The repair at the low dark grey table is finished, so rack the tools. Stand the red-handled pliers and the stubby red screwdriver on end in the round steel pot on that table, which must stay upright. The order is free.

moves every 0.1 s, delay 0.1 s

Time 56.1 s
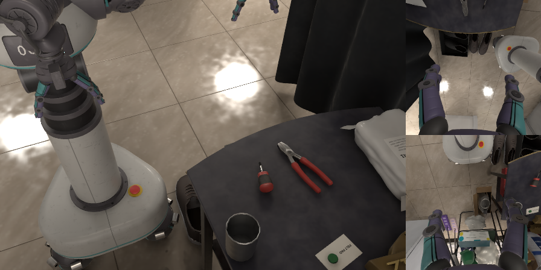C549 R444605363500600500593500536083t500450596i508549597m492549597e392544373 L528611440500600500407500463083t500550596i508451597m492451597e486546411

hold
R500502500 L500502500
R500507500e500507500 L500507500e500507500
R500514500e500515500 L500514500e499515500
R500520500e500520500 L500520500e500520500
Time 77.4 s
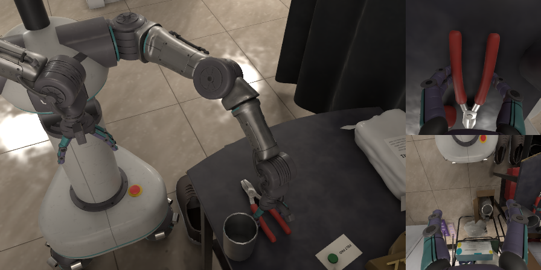C549 R444636363500600500593500536083t500450596i508549597m492549597e393575373 L536695358503600494409500458047t500528597i508469598m492470598e507625401

hold
Lt500464482m500531491
hold
hold
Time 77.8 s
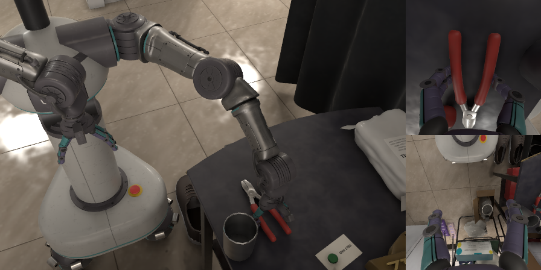C549 R444636363500600500593500536083t500450596i508549597m492549597e393575373 L536695358503600494409500458047t500527596i508469597m492470597e507625401

L500493500497500499500
L500484500494500498500
L499471499490500496500
L498461498485501493500
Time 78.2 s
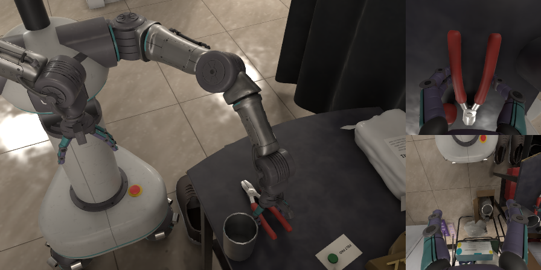C549 R444636363500600500593500536083t500450596i508549597m492549597e393575373 L536692358505599490409500458047t500527596i508469597m492470597e509621404

L496458496481501491500e504458526
L494459493479501491500
L494462492478501490500
L493465491477501490500
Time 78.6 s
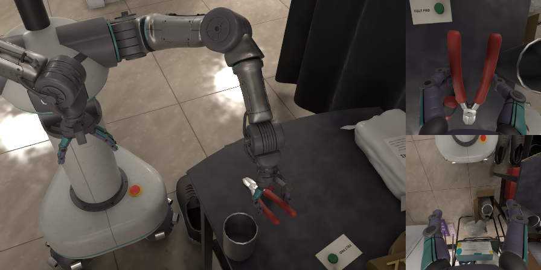C549 R444636363500600500593500536083t500450596i508549597m492549597e393575373 L534674356516592463409500459047t500527596i508469597m492470597e511604415

L491469491478502491500e461456473
L491470492478501491500e449463458
L493470493477500490500e459480468
L495472492476501489500e475492482
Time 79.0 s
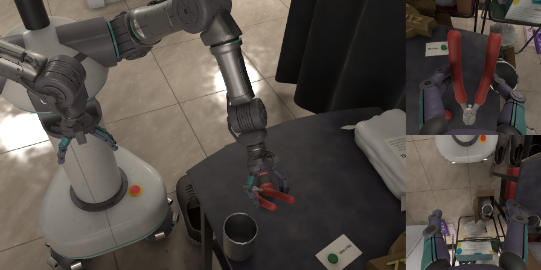C549 R444636362500600500593500536083t500450596i508549597m492549597e393575373 L531660352527571435408499461046t500527596i508469597m492470597e496587406

L494474490477501490500
L491475489478501490500
L484474484479501490500
L478473479480501491500
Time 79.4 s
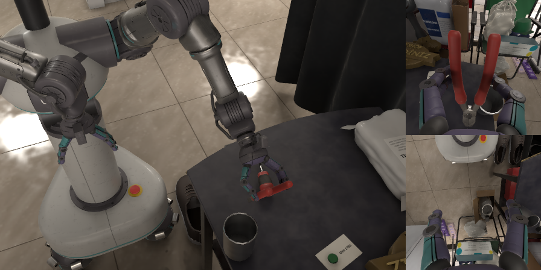C549 R444636363500600500593500536083t500450596i508549597m492549597e393575373 L528648347535539415407500462046t500527596i508469597m492470597e488585401

L479482481483501493500
L483494486487500494500
L489500492492500496500t500465484e502507494
L494500496e508503502
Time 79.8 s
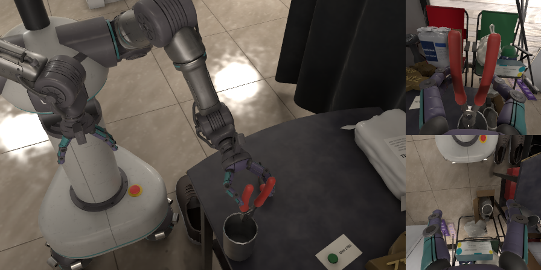C549 R444636363500600500593500536083t500450596i508549597m492549597e393575373 L520640339537512408407502463046t500527596i508469597m492470597e483586395

L498500498499500500500e506501503
L499499499499500500500
hold
hold
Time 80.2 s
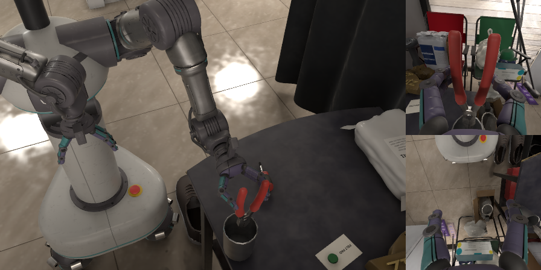C549 R444636363500600500593500536083t500450596i508549597m492549597e393575373 L518641338537508408407501463046t500527596i508469597m492470597e485587396

L500508500e509506502
L500518500e518514502
L501528500501499500500e521521500
L500534499502499500500e520527497
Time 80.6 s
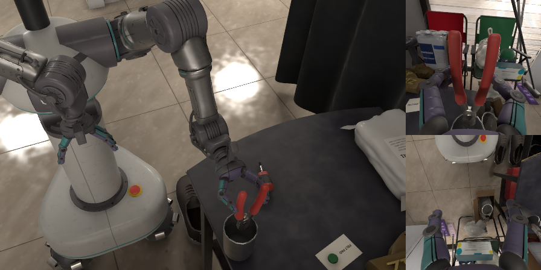C549 R444636363500600500593500536083t500450596i508549597m492549597e393575373 L518645338537508408407501463046t500527596i508469597m492470597e489590396

L500532499501499500500e515527495
L500527500501499500500e509524494
L500523500
L500520500
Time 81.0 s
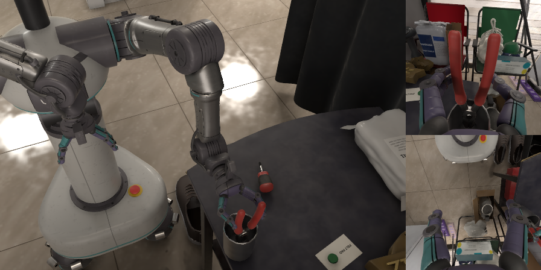C549 R444636363500600500593500536083t500450596i508549597m492549597e393575373 L518659338539510408408502461046t500527596i508469597m492470597e495602394

L500516500
L499512501e506513501
L499507500e507508504
L500502500t500472491i500527494m500524495e505505503
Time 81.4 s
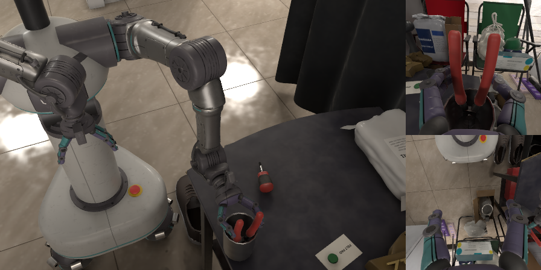C549 R444636363500600500593500536083t500450596i508549597m492549597e393575373 L518666338539510408408502461046t500527596i508469597m492470597e497609393

L500500500t500490499i500510500m500509500
Lt500501500i500500501m500499500
Li500499500
hold
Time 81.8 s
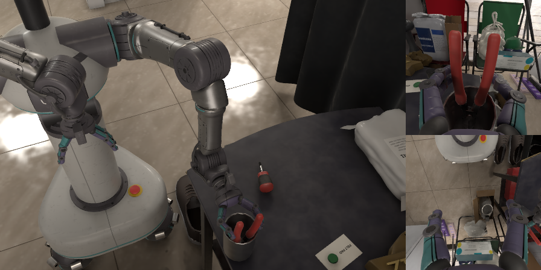C549 R444636363500600500593500536083t500450596i508549597m492549597e393575373 L518667338539510408408502461051t500530596i508467598m492468597e498610394

Lt500499500i500500499m500499500
Lt500502500i500498500m500498500
Lt500506500i500495500m500495500
Lt500508500i500495500
Lt500505500i500497500m500498500
Lt500501500i500500499
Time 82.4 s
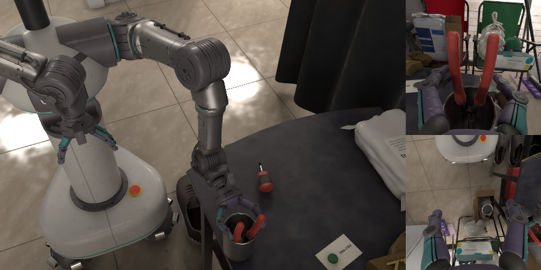C549 R444636363500600500593500536083t500450596i508549597m492549597e393575373 L518667338539510408408502461060t500535596i508462597m492464597e498610394

Li500502499m500502499
Li500503500
Li500502500
hold
L499499501t500503500i500498500m500497500
L497497507
L495496514502500501500t500502500i500499500m500498500
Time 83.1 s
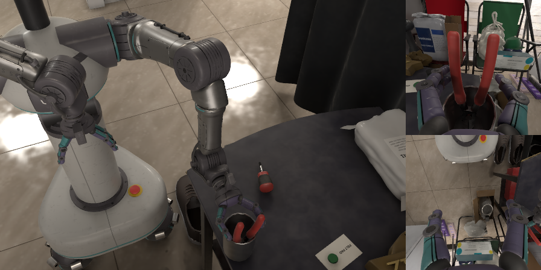C549 R444636363500600500593500536083t500450596i508549597m492549597e393575373 L518667338539510408408502461061t500537596i508464597m492464597e498609394

L494494523505501501500t500504500i500496500m500496500
L494494531508502502500t500501500i500499500m500499500
L502500531517503505500t500502500i500498500m500498500
L511507527527505507500t500497500i500502500m500502500
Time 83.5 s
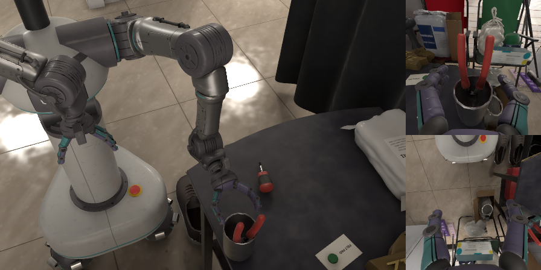C549 R444636363500600500593500536083t500450596i508549597m492549597e393575373 L516665348537517409407503463068t500540596i508461597m492461597e500603398

L516510526530506508500t500495500m500503500
L518512526530505508500t500486501i500509501m500510501
L519513526531505508500t500499500i500502500m500502500
L518513526531506509500t500500501i500502500m500503500e517496533
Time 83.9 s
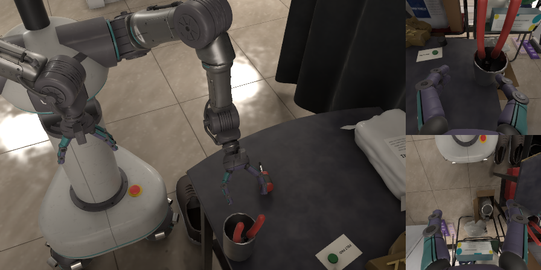C549 R444636363500600500593500536083t500450596i508549597m492549597e393575373 L522670360526558423404507473059t500534596i508464597m492465597e499592405

L516512523528505508500t500486498i500513499m500513499e530509549
L516510519525504505500t500503500i500500499m500500499e534525554
L516509518525504504500t500504499i500498500m500497500
L516510521528505507500
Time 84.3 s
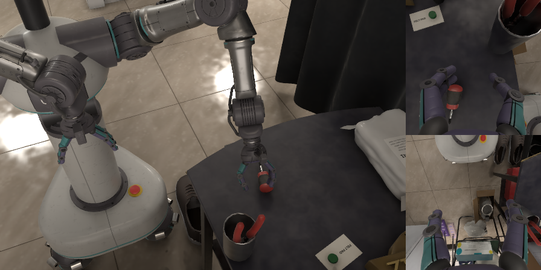C549 R444636363500600500593500536083t500450596i508549597m492549597e393575373 L529675370514587453402506482043t500527597i508472597m492473597e510596424

L515511522527505507500
L511509518522504506500
L507506512515503505500
L503504507509502503500
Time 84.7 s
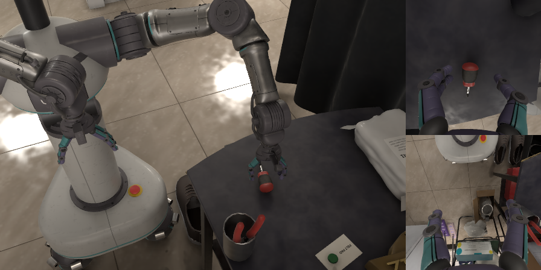C549 R444636363500600500593500536083t500450596i508549597m492549597e393575373 L536680379503599488400502491056t500535596i508467597m492467597e515606425

L502502503
L501500501502500500500
hold
hold
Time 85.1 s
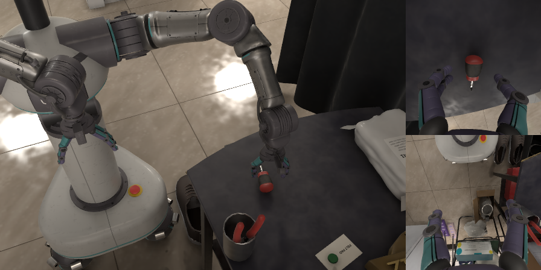C549 R444636363500600500593500536083t500450596i508549597m492549597e393575373 L537681381500600496400500492056t500535596i508467597m492467597e514607423

L500505500t500499500i500501500
L500510500t500497500m500501500
L500516500t500496500m500502500
L500520500t500488500i500507500m500508500
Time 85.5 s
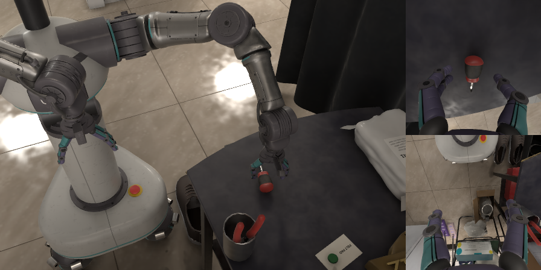C549 R444636363500600500593500536083t500450596i508549597m492549597e393575373 L537683381500600497400500492055t500534596i508467597m492467597e515608422

L500520500500499500500t500499500i500502500m500502500
L500516500t500494500i500506500m500506500
L500510500t500504500i500499500m500499500
L500504500
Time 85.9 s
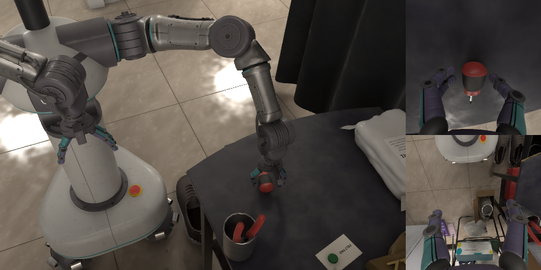C549 R444636363500600500593500536083t500450596i508549597m492549597e393575373 L537692381500600497400500492045t500528596i508471597m492472597e515613419

hold
hold
Lt500499500i500501500m500502500
Lt500495500i500505500m500505500
Lt500491500i500508500m500509500
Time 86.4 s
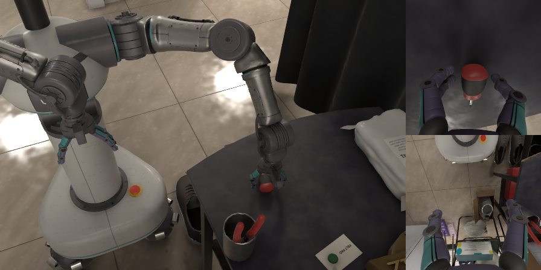C549 R444636363500600500593500536083t500450596i508549597m492549597e393575373 L537693381500600497400500492047t500530596i508470597m492472597e515614419

Lt500489500i500511500m500511500
Lt500496500i500503500m500502500
Lt500488497i500509498m500509498
Lt500474488i500520493m500521492
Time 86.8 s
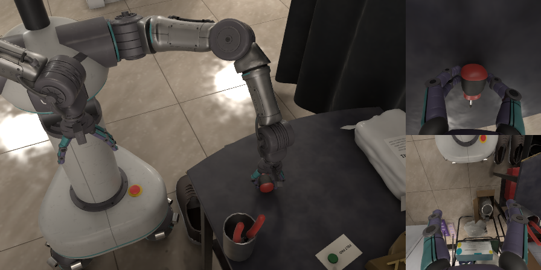C549 R444636363500600500593500536083t500450596i508549597m492549597e393575373 L537693381500600497400500491033t500522596i508478597m492478597e515614419

Lt500465477i500530486m500531485
Lt500466476i500531485m500531484
Lt500466476i500532484m500533483
hold
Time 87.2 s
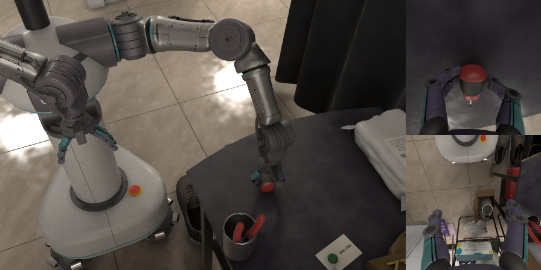C549 R444636363500600500593500536083t500450596i508549597m492549597e393575373 L537693381500600497400500491027t500518595i508479596m492479597e515614419

hold
L499492501497500499500
L499483500494500498500
L498473498489499497500e500479521
L495465495484498495500
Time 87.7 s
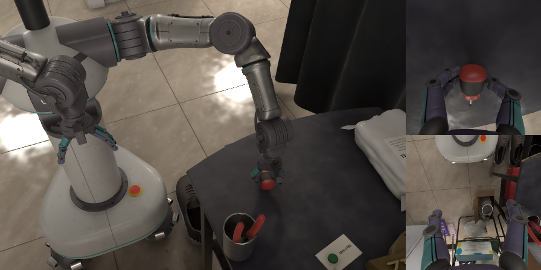C549 R444636363500600500593500536083t500450596i508549597m492549597e393575373 L537689381502600492400501491027t500518595i508479596m492480597e515611422

L491465491479497494500
L489469488477497493500
L488473486478498493500
L488477485479498494500e482465485
